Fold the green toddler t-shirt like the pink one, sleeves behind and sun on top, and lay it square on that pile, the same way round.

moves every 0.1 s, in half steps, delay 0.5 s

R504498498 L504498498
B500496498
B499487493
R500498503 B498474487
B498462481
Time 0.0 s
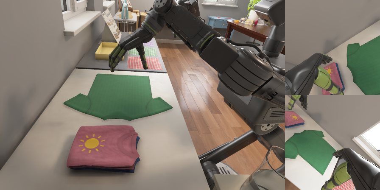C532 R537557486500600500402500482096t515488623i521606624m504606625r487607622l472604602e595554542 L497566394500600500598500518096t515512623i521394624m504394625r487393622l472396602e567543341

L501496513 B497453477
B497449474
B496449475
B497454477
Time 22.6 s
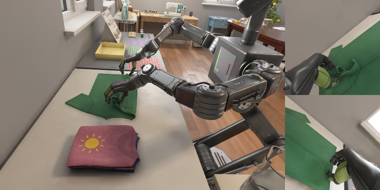C532 R487621501480598499402480496031t515524624i521570625m504570625r487570622l473573609e566556562 L478621420471596499596529504031t515476624i521431625m504430626r488430622l472427609e560575359

R487496498 L474496498
R487496498 L477496498
R487496498 L480496498
R487492498 L481492499
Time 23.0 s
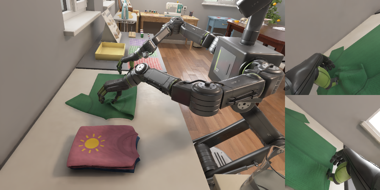C532 R483621501480598499402480496031t515524624i521570625m504570625r487570622l473573609e564555560 L471621421471596499596529504031t515477624i521431625m504430626r488430622l472427609e558575363

R488488499 L481488499501500498500
R488484499 L484484498500500497500
R490480497 L486482499501500496500
R490478497 L486480499501500496500
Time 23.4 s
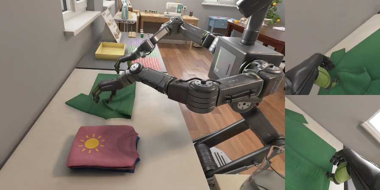C532 R480621501480598499402480496031t515524624i521570625m504570625r487570622l473573609e563555558 L465620420471596499596529504031t515477624i521431625m504430626r488430622l472427609e556575366

R491480499 L488480496501500496500
R496486499 L494486498
hold
hold
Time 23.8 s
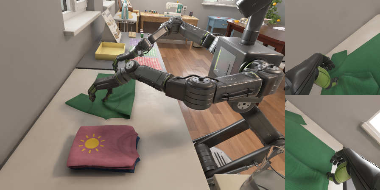C532 R477618500480598499402480496031t515524624i521570625m504570625r487570622l473573609e562554556 L461618420473596499596527504031t515477624i521431625m504430626r488430622l472427609e555573369

L503498500
L504498498t500505500i500494500m500494500r500494500l500495500
R505498496501500498500 L512498494500500497500t500508500i500491500m500492500r500492500l500493500
R509498494502500494500 L522498486499498494500l500493500
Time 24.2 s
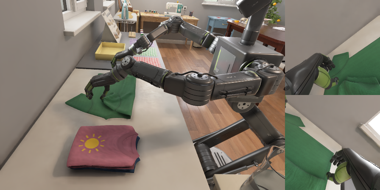C532 R476616500480598499402480496031t515524624i521570625m504570625r487570622l473573609e562553556 L459615420475597499597525504031t515477624i521431625m504430626r488430622l472427609e554572371

R513498492500500493500 L528496481500498493500
R514500491500500493500 L534498477500500493500
R514502491500500490500 L538498475500500490500
R514502491501500488500 L539500477499500487500
R514504491503500490500 L539500477499500487500
R515506489501500491500 L538500478501500488500
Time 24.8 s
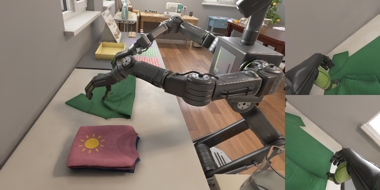C532 R477616500483598500402483496031t515524624i521570625m504570625r487570622l473573609e562553555 L462616419478597499597522505046t515484624i521422625m504422626r488422622l472420609e556571368

R516508492500500493500 L537502480501500488500
R515510493499500492500 L535506483501500488500
R511514495500500493500 L529516487500500490500
R508516496501500496500 L524522490500500490500
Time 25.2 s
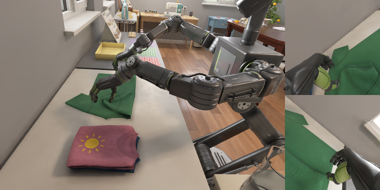C532 R480617498490599500401490496031t515524624i521570625m504570625r487570622l473573609e561552553 L470616414485599499599515504047t515484624i521422625m504422626r488422622l472419609e559570362

R506516495501500496500 L520526492500500490500
R505512496 L514520495500500493500
R504506498 L510510497
R503500500500500500500
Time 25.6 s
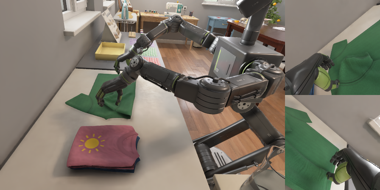C532 R483619497496600500400496496031t515524624i521570625m504570625r487570622l473573609e560552552 L478617410493600500600507505047t515484624i521422625m504422626r488422622l472419609e562570357

hold
hold
hold
hold
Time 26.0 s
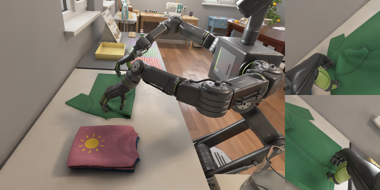C532 R484623496499600501400499496031t515524624i521570625m504570625r487570622l473573609e559553552 L481623408499600500600501505047t515484624i521422625m504422626r488422622l472419609e562571356

L500498500
L499498502
hold
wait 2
L503498500
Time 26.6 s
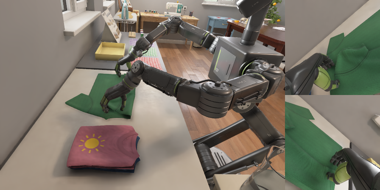C532 R484623496499600501400499496031t515524624i521570625m504570625r487570622l473573609e559553552 L481623408499600500600501505047t515484624i521422625m504422626r488422622l472419609e562571356

R502500501 L503500500
R502502501
R503502500 L503502500
R503502500 L503502500
R503502500 L503502500
R503504500 L500502500
L500502500
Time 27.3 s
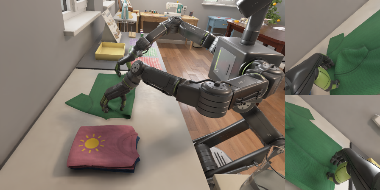C532 R484623496499600501400499496031t515524624i521570625m504570625r487570622l473573609e559554552 L481623408499600500600501505047t515484624i521422625m504422626r488422622l472419609e562571356

L502504501
R502502501t500499500
hold
hold
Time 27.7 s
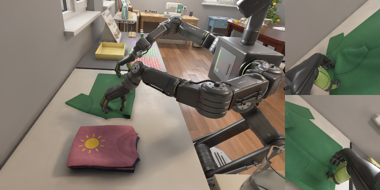C532 R484623496499600501400499496031t515524624i521570625m504570625r487570622l473573609e559554552 L481624408499600500600501505047t515484624i521422625m504422626r488422622l472419609e562572356

R502502501500500497500
R500502500501500496500 L501502498500500497500
R500502500501500496500
hold
L503500500500500500500
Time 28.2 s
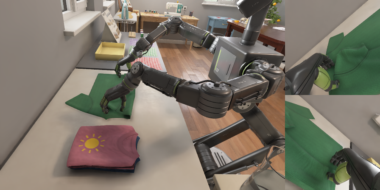C532 R484624496499600500400499496031t515524624i521570625m504570625r487570622l473573609e559554552 L481624409499600500600501505048t515485624i521422625m504422626r488422622l472419609e562572356

hold
hold
Rt501492500i500506500m500507500r500506500l500506500 Lt501506500i500495500m501494500r500494500l500495500
R506502502t501482500i500514500m500514500r500512500l500513500 L504502501t501517499i500486500m501483499r500486500l501489499
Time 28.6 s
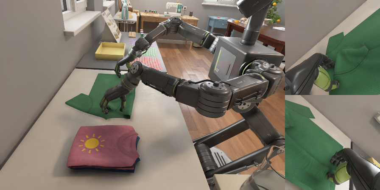C532 R483624496502600500400502496031t515524624i521570625m504570625r487570622l473573609e558554551 L481624408501600500600499505048t515485624i521422625m504422626r488422622l472419609e562572357

R509502501t501480500m500513500r500512500 L507502500t501519499m501481499r500487500
R510502500t500483499i500510500m500511500r500508500l500507499 L510502500t500517499m500485499
R510502500t500489499i500506500 L510502500t500511499i500497500m500491499l500499500
R509502501t500495499i500505500m501505500l500501500 L510500500i500498500m500496499l499499500
R509500501t500504501i500498500m501500500r500494500l500494500 L510500500t500495501i500502500m500501500r500504500l499502501
R509502501t500516501i500492500m500495500 L507502500t500484501i500507500m499506501l500502501
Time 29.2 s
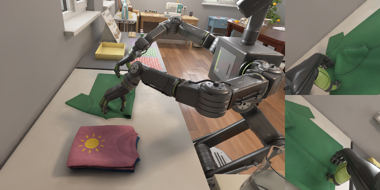C532 R484624496502600500400502496050t515514624i521579625m504579625r487579622l473583610e559554551 L481624408501600500600499505067t515493624i521412626m505411625r488412622l473410609e562572357

R509502501t501526498i500486499m500492499 L507502500t500475501i500512500m499509501
R509502501t501529496i500485499m500491499 L508502499t501474500i500512501m500509501
R507502500t501519497i500489499m500492500r500495500l500495500 L508502499t501483499i500509500m500507500r500504500l500504500
Rt500506499i500493499m500492500r500491500l500491500 Lt501491499i500506500m500507500r500509500l500508500
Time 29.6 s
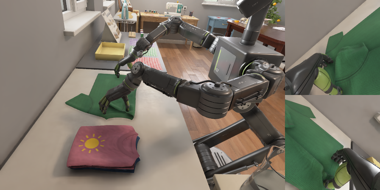C532 R485624496501600500400501496069t516502623i521586625m504586625r487584622l472586609e559554552 L483624409501600500600499505088t515506623i521406625m505400624r488408622l472407608e563572356

Rt499498501i500496500m500494500r500489500l500490500 Lt500497499i500506499m500508500r500511500l500511500
Rt499495502m500496501r500492500l500492500 Lt500499500r500509500l500508500
Rt499495502r500495500l500495500 Lt500501500m500505500r500507500l500506500
Rt499495502m500498501r500496500l500496500 Ll500504500
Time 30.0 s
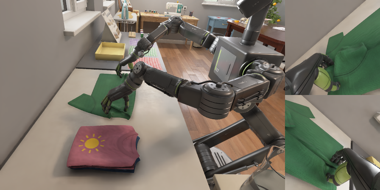C532 R487624496501600500400501496030t516529622i521571624m504577624r487578622l473580609e560554553 L485624409501600500600499505054t515483625i521419626m504410625r488412622l473410609e563572355

R504502501i500499501m500498500l500497500 Lr500503500
Rm500498500r500497500l500497500 Lt500501500l500502500
Rm500498500r500497500 Lt500502500m500501500
Ri500499500m500498500l500498500 Lr500501500
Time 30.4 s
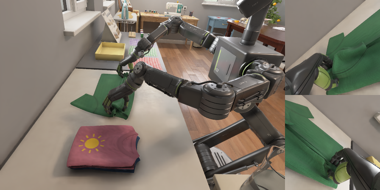C532 R487624496501600500400501496023t516530623i521567624m504570625r487566622l472568609e560554553 L485624409501600500600499505043t516479624i521425625m504418625r488424622l473422609e563572355

Ri500499500l500498500
Ri500499500m500498500r500499500
hold
R502502501i500499500r500499500l500499500 L503500500
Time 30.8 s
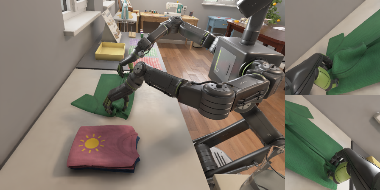C532 R487624496501600500400501496024t515528624i521566625m504568625r487563622l472564609e560554553 L485624409501600500600499505042t516480624i521425625m504420625r488427622l472426609e563572355

R502500501r500499499 Lt499502501
Ri500499500 L502498501
Rr500499500
R504498501t500499500m500499500 Lm500501500l500501500
Rl500499500 L503498500t500501500r500501500
Rr500499500
hold
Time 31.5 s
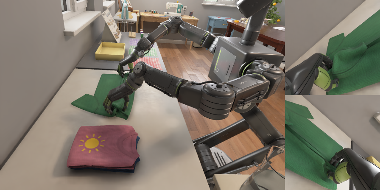C532 R487624496502600500400502496022t515528624i521564625m504565625r487560621l472561609e560553553 L485624409501600500600499505043t515481624i521425625m504420625r488428622l472426609e563572355

hold
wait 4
R500494500r500501500l500501500 L501490498t500499500i500502500m500501500
R500488500t499498501i500502500m500502500r500505500l500505500 L500480500t500494499i500504500m500502500
R503480500t499497501i500505500m500505500r500509500l500509500 L500470500t501491499i500505500m500503500
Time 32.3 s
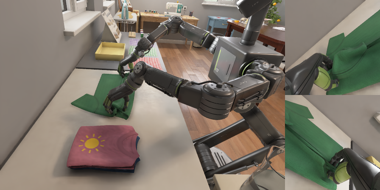C532 R487624496502600501400502496021t516528624i521564625m504564625r487559622l472560609e560553553 L485624409501600500600499505043t515481624i521425625m504421625r488429622l472427609e563572355

R503476500499500502500t500497500i500505500m500505500r500509500l500509500 L500464500t500493499r499501500l500501500
R503474500t500498500i500504500r500507500l501507500 L500464500500500503500t500505501i500496501m500502500r499495500l500495500
R502474501 L499468502l500495500
R502482501l500502500 L499480502i500496500
R502492501499500502500 L499492502
hold
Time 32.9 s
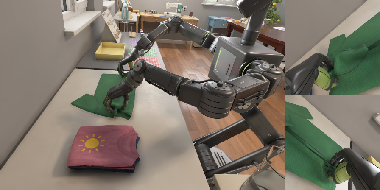C532 R487621496502600500400502496027t515525625i521567625m504568625r487565622l472567609e561552553 L485620408501600500600499505033t516475623i521430625m504424625r488429622l472427609e563569355

hold
R504496505t500503500i500498500m500498500r500497500l500497500 L493496507t500497500i500502500m500502500r501503500l500503500
R507494510500500503500t500504499m500499500 L484496515t500495499i500501500m500501500r501504500l500504500
R510490517t501510498i500495499m500498499 L476496522500500503500t500489498i500505499m500502499
